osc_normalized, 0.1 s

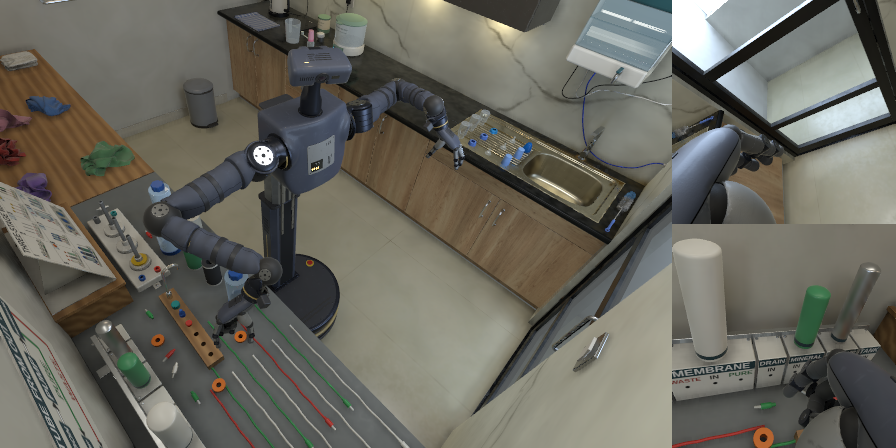R 412 -561 1091, 38 -23 -89, -52 -85 0, 46, tips 15 5 124, 15 88 126, 6 44 74, -10 40 66, -21 39 60. L 362 429 1210, 0 0 -100, -94 -34 0, 96, tips 15 12 123, 21 -106 124, 4 -106 125, -13 -107 122, -28 -104 102. Base. Camera 852 -740 2079, -43 52 -74, 68 72 11

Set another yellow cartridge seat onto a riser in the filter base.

[0.000, 0.000, 0.000, 0.000, 0.000, 0.000, 0.05, 0.000, 0.000, 0.000, 0.000, 0.000, 0.000, 0.000, 0.000, 0.000, 0.000, 0.000, 0.000, 0.000, 0.000, 0.000, 0.000, 0.000, 0.000, 0.000, 0.000, 0.000, -1.00, 0.000, 0.000, 0.000, 0.000, 0.000, 0.000, 0.000, 0.000, 0.000, 0.000, 0.000, 0.000, 0.000, 0.000, 0.000, -0.197, 0.000, 0.000]
